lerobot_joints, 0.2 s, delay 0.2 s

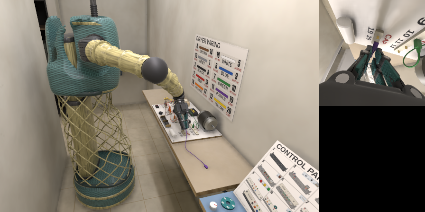R joints 92 47 54 116 53 99 -27, 642 -365 923, 18 -69 -70, 97 25 0, 11. Torso joints 800. Base. Camera 441 -1426 1589, 3 89 -45, 100 -2 3
{"j1.pos": 92.2, "j2.pos": 47.3, "j3.pos": 54.4, "j4.pos": 116.1, "j5.pos": 52.7, "j6.pos": 98.9, "j7.pos": -27.1, "grip.pos": 10, "t1.pos": 800.5, "forward.pos": 0.0, "left.pos": 0.0, "turn_left.pos": 0.0}

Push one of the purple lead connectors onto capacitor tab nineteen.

{"j1.pos": 92.3, "j2.pos": 47.4, "j3.pos": 54.3, "j4.pos": 116.0, "j5.pos": 52.6, "j6.pos": 98.7, "j7.pos": -27.3, "grip.pos": 8, "t1.pos": 800.5, "forward.pos": 0.0, "left.pos": 0.0, "turn_left.pos": 0.0}
